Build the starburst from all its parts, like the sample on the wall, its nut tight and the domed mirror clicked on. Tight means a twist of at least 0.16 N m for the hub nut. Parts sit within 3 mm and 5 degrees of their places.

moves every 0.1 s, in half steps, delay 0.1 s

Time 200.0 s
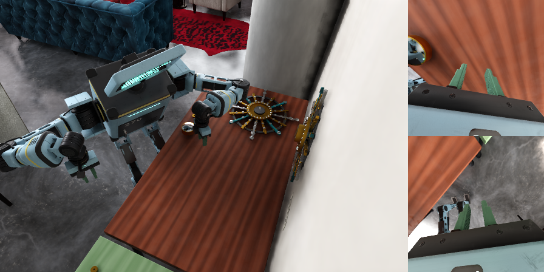C548 R383734402500600500417500444026e311703408 L499761475500600500541500409043e549720530

L484500491
L496500499500502500500e500492497
hold
L500500500
hold
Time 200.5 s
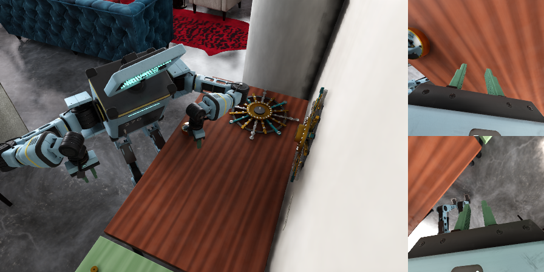C548 R383734402500600500417500444026e311703409 L494761472500600500536500407043e548719524

B494503500
B485508500
B474514501
B465519501
B457524501
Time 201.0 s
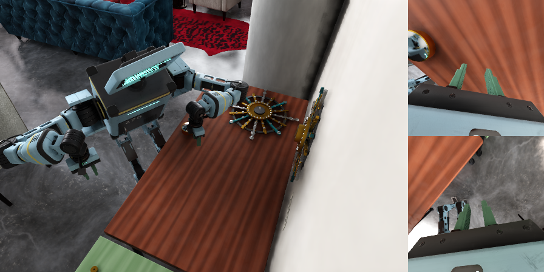C548 R383734408500600500418500443026e310703415 L493761478500600500536500407043e547720531

B450527501
B446530501
B444531502
B444531502
B447529501
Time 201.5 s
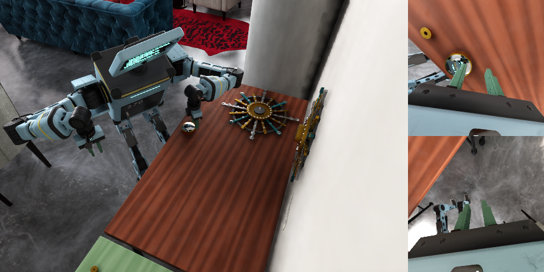C548 R380734440500600500418500443026e308703446 L490761510500600500537500407043e544719563

B451527501
B457523501
B465519501
B474514501
B484509500
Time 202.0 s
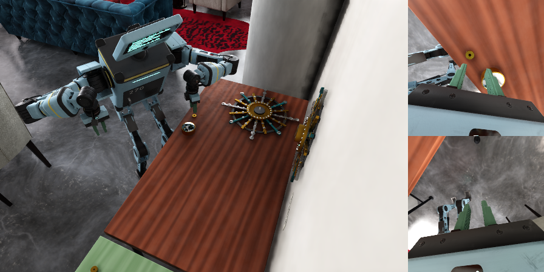C548 R377734469500600500418500443026e305703475 L487761540500600500537500407043e541720592

hold
hold
L501502496 B500500500
L501508499
L501514501
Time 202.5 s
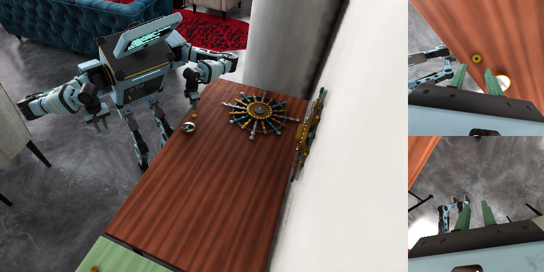C548 R377734473500600500418500443026e305703479 L487761544500600500537500407043e540720597

L503526497
L504536493
L504532496
L501520499
L500510500
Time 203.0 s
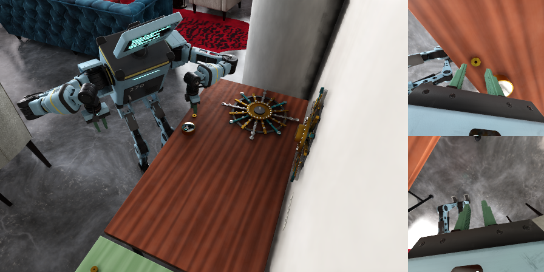C548 R377734474500600500418500443026e305703479 L488768544500600500537500407043e540723598

hold
hold
hold
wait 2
L500510500
L500520500
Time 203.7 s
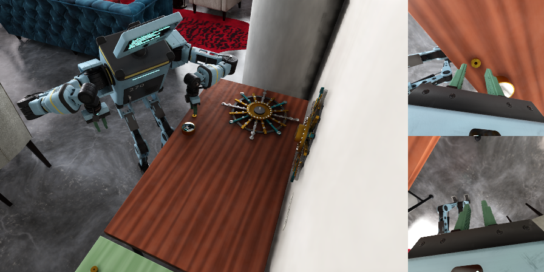C548 R377734474500600500418500443026e305703480 L488770544500600500537500407043e540724598

L500534500
L500544500
L500538500
L500524500
L499512499
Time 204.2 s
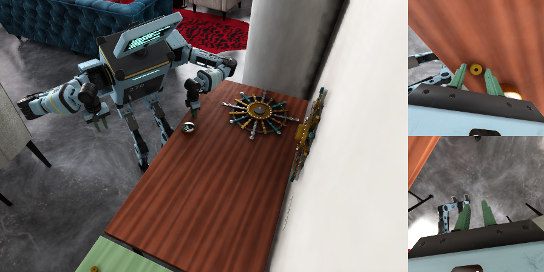C548 R377734474500600500418500443026e305703479 L488779544500600500537500407043e539729600

L499506499
hold
hold
L500498500499500501460
L500498500499500501460
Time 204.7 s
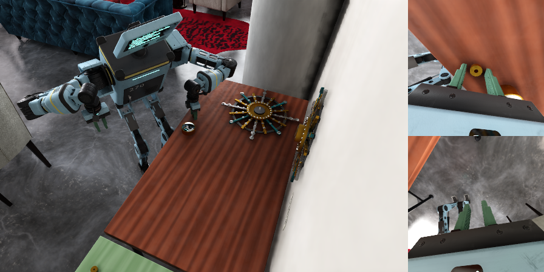C548 R377734474500600500418500443026e305703479 L488780544500600500537500407043e539730600

L500500500500500500460
L500500500500500500473
hold
hold
L500486500
L501468501
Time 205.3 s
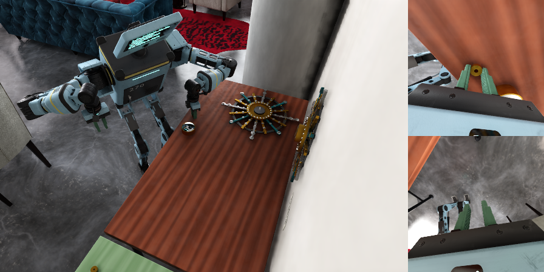C548 R377734474500600500418500443026e305703479 L488780544500600500537500407025e539730600

L507440501501498499500e507462496
L520422502501494499500
L553434505500482500500
L587460507501472501500
L605484508501466501500
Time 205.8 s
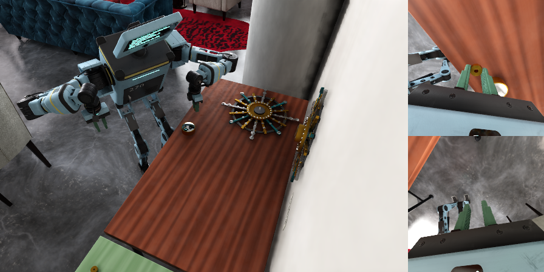C548 R377734474500600500418500443026e305703480 L493765544500600499543499410025e541721603

L611496508500464500500
L611500508500464500500
L609498507500464500500
L609500507500464497500e500488535
L611500508500464497500
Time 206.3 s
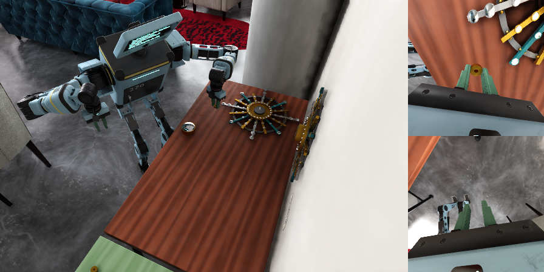C548 R377734474500600500418500443026e305703480 L523763547499600500571501429025e543719619

L611498508500464500500
L609500507500464500500
L611500508500464500500
L611500508500464500500
L609500507500464497500
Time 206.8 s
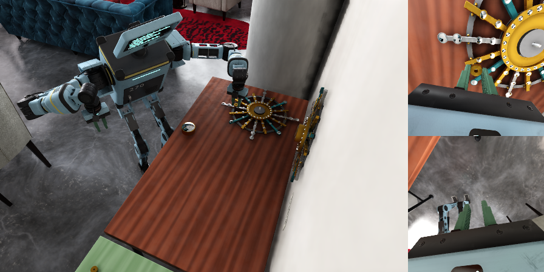C548 R377734474500600500418500443026e305703480 L554763549499600500590501457025e542718624

L611500505500464497500e502492474
L603500504500466500500e502488466
L592502504501470499500
L564508502500480497500
L535514500500488497500
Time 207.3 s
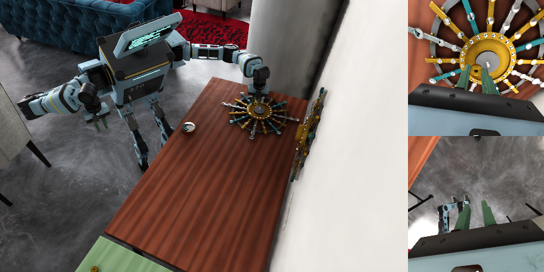C548 R377734474500600500418500443026e305703479 L582763552499600501599501489025e543716616

L513510498
hold
L499502499
hold
L500500500
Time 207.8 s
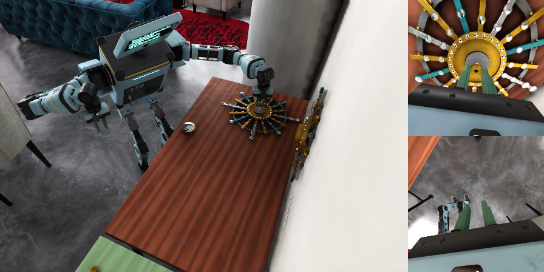C548 R377734474500600500418500443026e305703479 L587766552500600501600500494025e543717614

hold
hold
L503506497
L506512497500500503500
L504516498
L503514500
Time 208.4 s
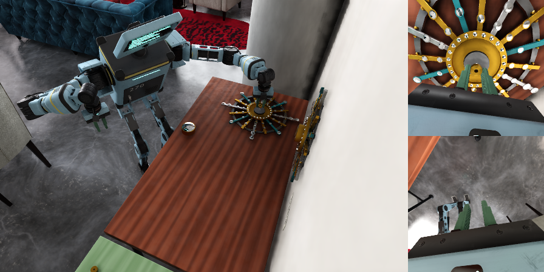C548 R377734474500600500418500443026e305703479 L588767552499600501600501494025e543717612

L500512500
L499510501
L499506501
hold
hold
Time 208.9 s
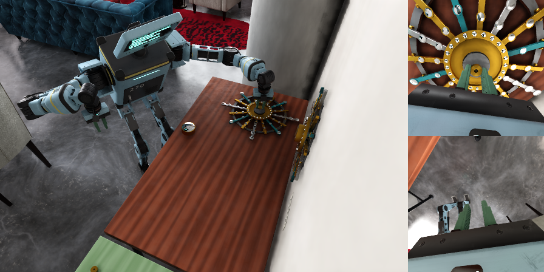C548 R377734474500600500418500443026e305703479 L588770552499600500600501494024e543718612

L500506500
L500512500
L500512500
L500510500500504500500
L500510500500526500500
L500510500500554500500
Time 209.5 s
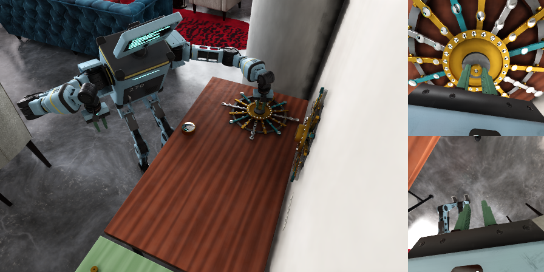C548 R377734474500600500418500443026e305703479 L588771552499600500600501493024e542719612

L500510500500578500500
L500510500500596500500
L500510500500602500500e500496503
L500510500500604500500e500494503
L501510499500604500500
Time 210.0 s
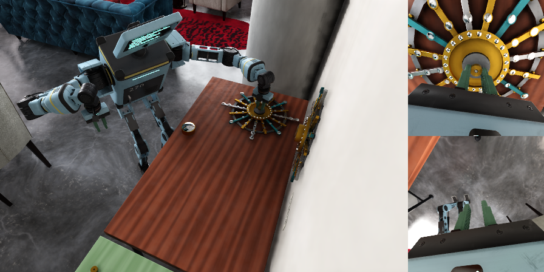C548 R377734474500600500418500443026e305703479 L588771552499600501569501428024e543719612

L501510499500604500500
L501510499500604500500
L503510497500604500500
L503510497500604500500e499496501
L503510497499604499500
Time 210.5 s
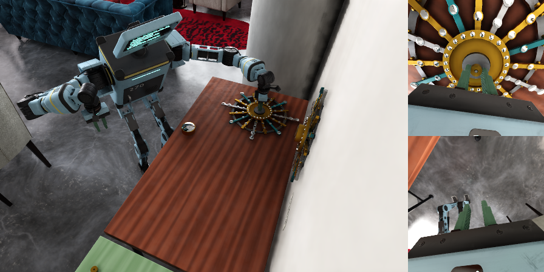C548 R377734474500600500418500443026e305703480 L588771552499600501479501402024e543719612

L501510496500604500500
L501510496500604500500
L501508496499604501500
L500508494499604501500
L500508494497604500500e500496503
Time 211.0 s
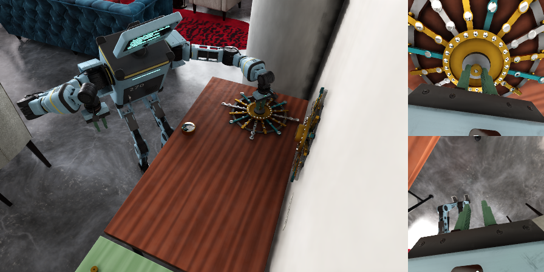C548 R377734474500600500418500443026e305703480 L588771552499600501408500462024e543718612

L500508494497604500500e501492501
L498508493500606500500
L498508493500606500500
L498508493499604501500
L497508494499604501500
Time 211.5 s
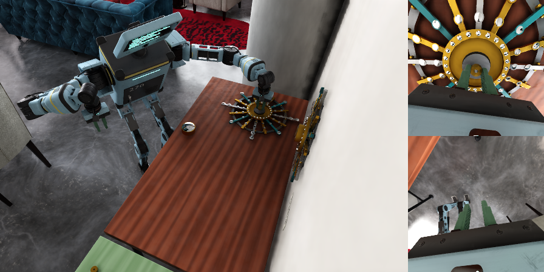C548 R377734474500600500418500443026e305703479 L588771552500600501416499555024e543717612

L497508494499604501500
L497508494499604501500e500498500
L496508496499604501500e501498499
L496508496499604501500e501496499
L496508496499604501500
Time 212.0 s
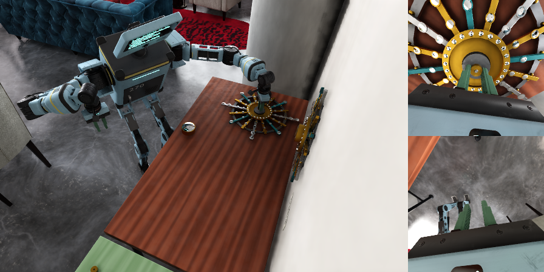C548 R377734474500600500418500443026e305703479 L588771552500600501498499600024e543717612

L496508496499600501500
L496508499500576500500
L496508499500546500500
L496508499500522503500
hold
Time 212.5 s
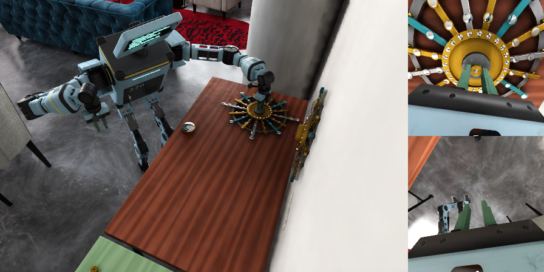C548 R377734474500600500418500443026e305703479 L588771552500600500567500575024e543717613

hold
L496508499501500501516
hold
L499506499499500501500
hold
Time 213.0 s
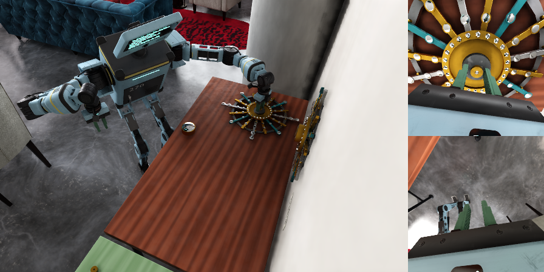C548 R377734474500600500418500443026e305703480 L588772552500600501569499573041e543717612

hold
L500498500
L503496500500496500500
L503496500500472500500
L501498499500444500500
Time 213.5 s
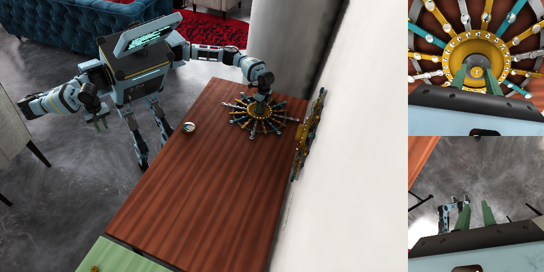C548 R377734474500600500418500443026e305703479 L588772552499600500568500573040e543717612

L500500500500418500500
L500500500500400500500e501498499
L500500500501392501500
L500500500500390500500
L500502500500392500500
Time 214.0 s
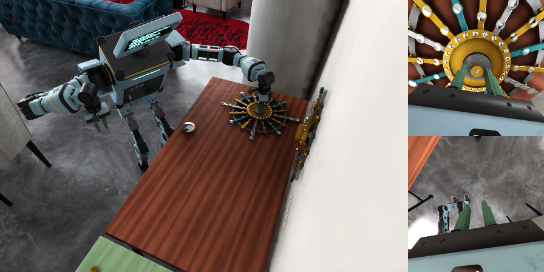C548 R377734474500600500418500443026e305703480 L588772552499600500495500600040e543717612

L500500500500392500500e501498499
L500500500501390501500
L500500500500390500500
L500500500500392500500
L500500500500392500500e501496499
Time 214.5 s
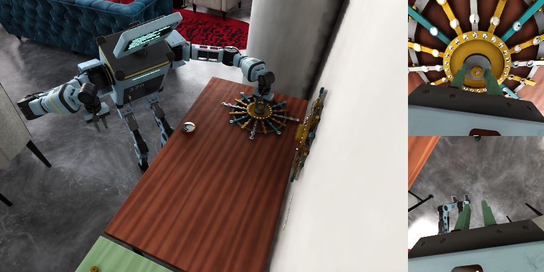C548 R377734474500600500418500443026e305703480 L588772552499600500412499547040e543718612

L500500500501392501500
L500500500500390500500
L500500500500392500500
L500500500500392500500e500498500
L500500500500392500500
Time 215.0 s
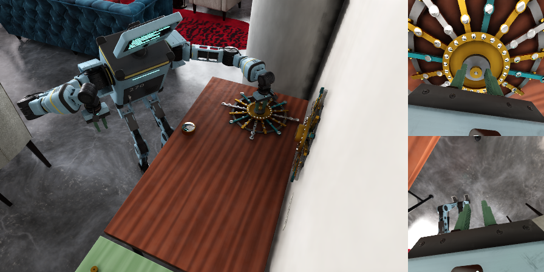C548 R377734474500600500418500443026e305703479 L588772552500600501414500448040e543718612

L500500500500392500500
L499502501499392501500
L500502500499390501500e501502499
L500500500500390500500
L499498499500390500500
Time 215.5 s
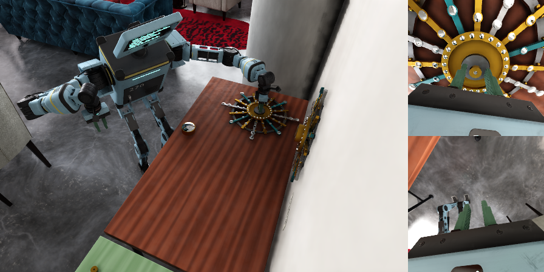C548 R377734474500600500418500443026e305703479 L588772552499600500500500400040e542719612

L500500500500392500500e501498499
L500500500500392500500
L500500500500392500500
L500500500500390500500
L500500500500390500500e501498499
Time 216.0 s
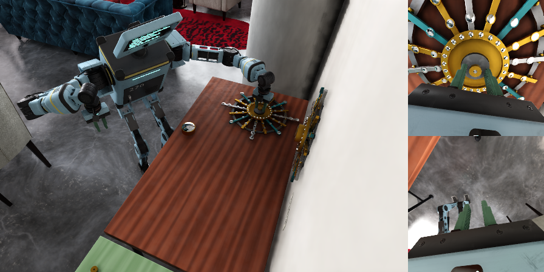C548 R377734474500600500418500443026e305703480 L588772552499600501586501449040e542719612

L500500500500396500500
L500500500500424500500
L500500500500454500500
L500500500500480500500
L500500500500494500500
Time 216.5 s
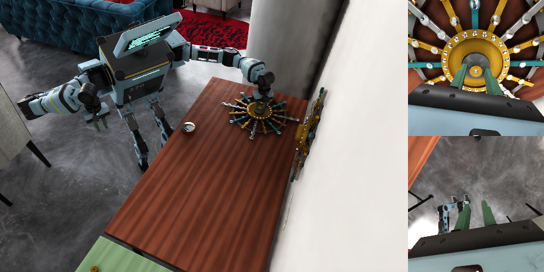C548 R377734474500600500418500443026e305703479 L588772552500600501597500526040e542720612

hold
L500500500500500500460
hold
hold
hold
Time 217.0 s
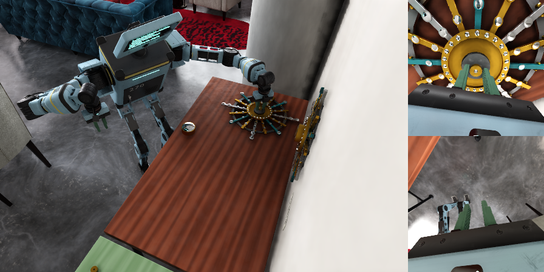C548 R377734474500600500418500443026e305703479 L588772552499600501596500529026e542720612

L501500501500506500500
L501500501500530500500
L501500501500556500500
L501500501500582500500
L503500500500600500500e499494501
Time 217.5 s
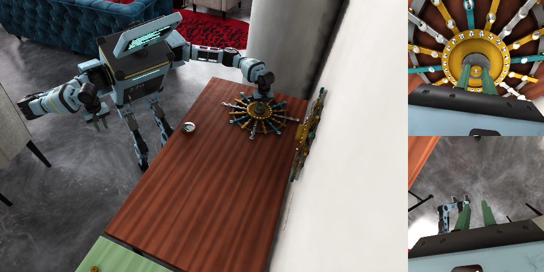C548 R377734474500600500418500443026e305703479 L588772552499600501600501507026e542720612

L503500500500608500500
L503500500500610500500
L504500501499610499500
L506500500499610499500e500494503
L506500500499610499500
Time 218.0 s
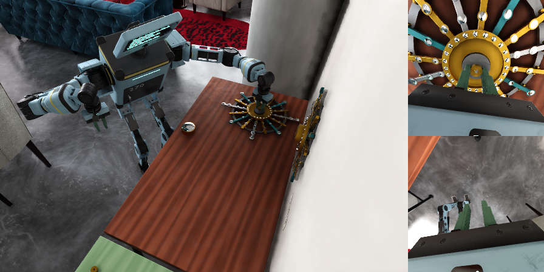C548 R377734474500600500418500443026e305703480 L588772552499600501560501420026e542719612

L504500498499610499500
L503500497500612500500
L503500497499612499500e501492499
L503500497499610499500
L503500497499610499500
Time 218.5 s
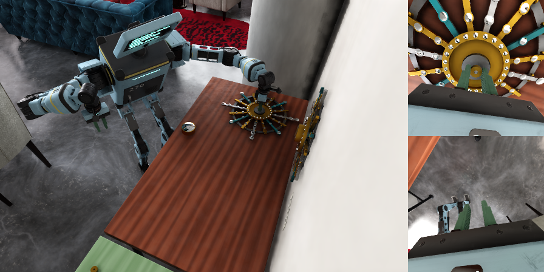C548 R377734474500600500418500443026e305703480 L588772552499600501462500407024e543718612

L503500497499610499500
L503500497499610499500
L503500497499610499500
L503500497499610499500e500490503
L503500497499612499500
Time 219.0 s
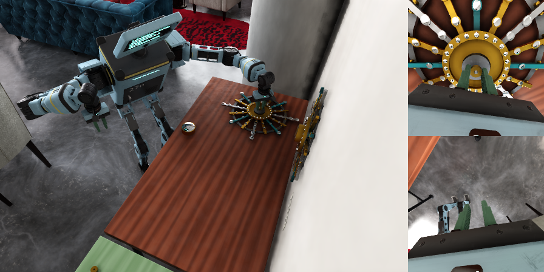C548 R377734474500600500418500443026e305703479 L588772552499600501401499485024e543718612

L503500497497612500500
L503500497497610500500
L503498497499610499500
L503498497499612499500
L503498497499610499500e501494499
